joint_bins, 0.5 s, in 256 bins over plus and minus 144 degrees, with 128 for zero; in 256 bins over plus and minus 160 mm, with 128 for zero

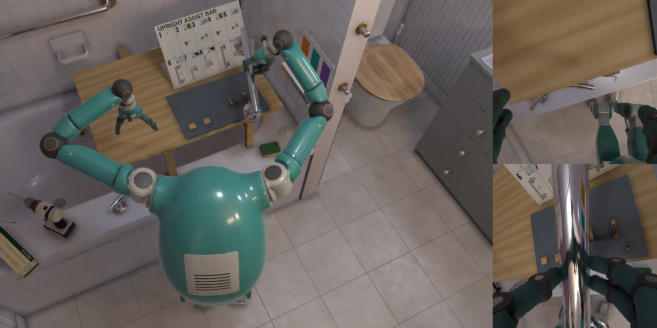R joints 116 67 -34 85 -79 102 -48, 575 -176 1104, 26 44 -86, 22 -89 -39, 24, tips 0 -21 145, 12 21 146, -12 21 146. L joints 127 99 -70 123 -64 100 -34, 398 292 973, 0 0 -100, 1 -100 0, 126, tips 0 75 145, 12 -74 147, -12 -74 147. Torso joints 340. Base. Camera -623 -63 2329, 52 -5 -85, -6 -100 2

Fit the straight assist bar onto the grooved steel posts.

112 141 147 137 148 126 109 19 128 128 128 128 128 128 128 128 128 128 128 128 128 128 128 128 255 128 128 128 128 128 128 128 128 128 128 128 128 128
